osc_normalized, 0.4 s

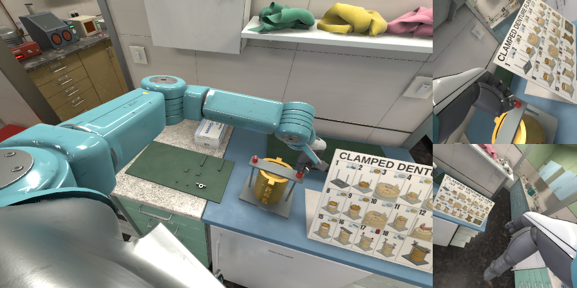R 251 -468 548, 0 0 -100, 100 1 0, 96, tips 15 -12 123, 21 106 124, 4 106 125. L 516 84 210, 1 0 -100, -96 27 -1, 7, tips 16 -35 124, 25 -56 126, 7 -57 125. Base. Head 40 44. Camera 86 53 639, 55 46 -70, 64 -77 0

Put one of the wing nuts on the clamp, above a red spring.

[0.000, 0.000, 0.000, 0.000, 0.000, 0.000, -1.00, 0.000, 0.000, 0.000, 0.000, 0.000, 0.000, 0.000, 0.000, 0.000, -0.001, 0.001, -0.047, 0.000, 0.000, 0.000, 1.00, 0.000, 0.000, 0.000, 0.000, 0.000, 0.000, 0.000, 0.000, 0.000, 0.000, 0.000, 0.000, 0.000, 0.000]
